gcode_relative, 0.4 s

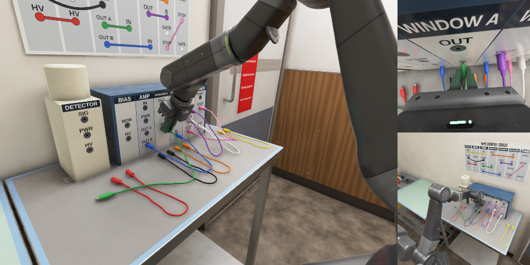R 430 -558 93, 31 -39 -87, -79 -62 0, 12. Base. Camera 450 134 345, -18 -92 -36, -98 18 3

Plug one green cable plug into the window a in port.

G91 G1 X6.9 Y-9.6 Z0.4 A-1.0 B-0.5 C0.0 S0.4
M100 (base) -0.2 0.3 0.0
